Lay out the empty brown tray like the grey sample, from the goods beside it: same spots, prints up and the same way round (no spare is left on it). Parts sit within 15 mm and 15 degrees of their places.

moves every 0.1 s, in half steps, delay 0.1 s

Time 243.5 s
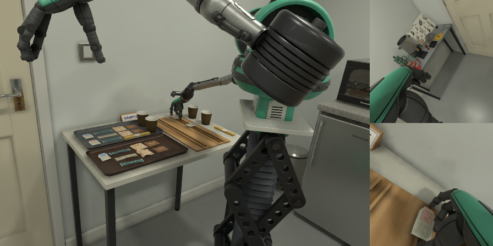C521 R498640647500600501445499584046t515504625i521592626m506538603r490540566l478539559e572557578 L446520383499600500599501513096t515512623i521394624m504394625r487393622l472396602e533511342

Rm500501502
Rm500501502
hold
Rm500500502
R500498500
Rm500500502
Rm500501502
hold
Rm500501501
hold
Rt501506500i500495500m500500501
Rt502508500i501494500
Rt501508500i500494500
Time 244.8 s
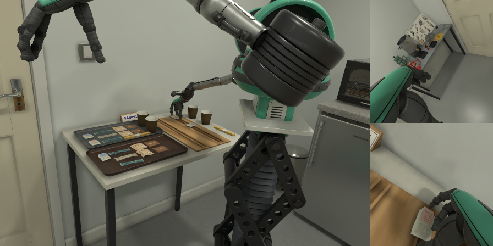C521 R498639647500600501445499584047t515504625i521591626m506540609r490540566l478539559e573557578 L446520383499600500599501513096t515512623i521394624m504394625r487393622l472396602e533511342

Rt501506500i500494500
Ri500494500
Ri500494500
hold
hold
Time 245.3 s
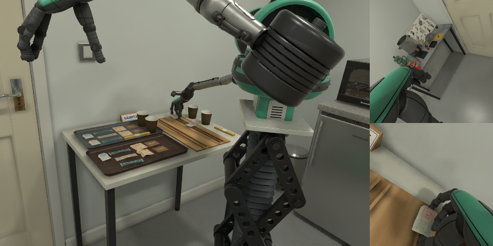C521 R498639647500600501445499584032t516514625i521581626m506540610r490540566l478539559e573557578 L446520383499600500599501513096t515512623i521394624m504394625r487393622l472396602e533511342

hold
hold
R500498500
R500496500
R500494500
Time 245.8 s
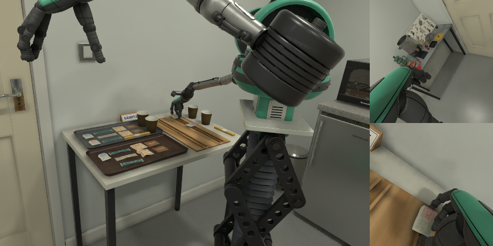C521 R498639647500600501445499584030t516514625i521579626m506540610r490540566l478539559e573557578 L446520383499600500599501513096t515512623i521394624m504394625r487393622l472396602e533511342

R500492500
R500486500
R502480499
R503474501
R500470500e516480513
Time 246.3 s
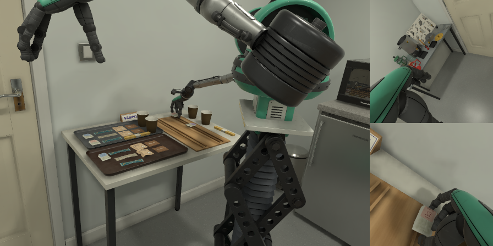C521 R498637647500600501445499584030t516514625i521579626m506540610r490540566l478539559e574556579 L446520383499600500599501513096t515512623i521394624m504394625r487393622l472396602e533511342

R500468500
R500468500
R502480499
hold
hold
